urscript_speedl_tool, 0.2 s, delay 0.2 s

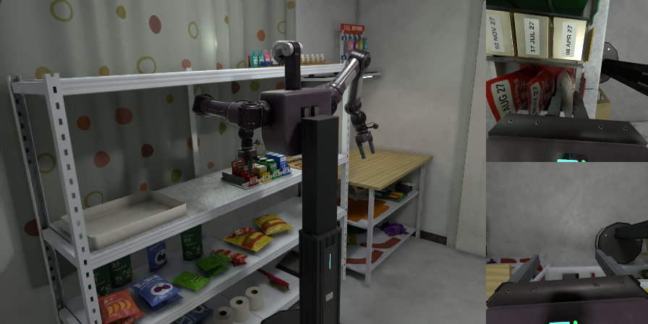R 680 507 1972, 24 95 -18, -67 4 -74, 110. L 4 550 1886, 2 100 -3, 64 -4 -77, 19. Base. Camera 633, -1 26 97, 100 5 0

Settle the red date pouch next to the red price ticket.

speedl(in_tool([0.000, 0.000, 0.000, 0.00, 0.00, 0.00]), a=5) # right
rq_move(0) # right
speedl(in_tool([0.001, -0.001, -0.001, -0.01, -0.02, 0.00]), a=5) # left
rq_move(222) # left
set_base([0.000, 0.000, 0.00])
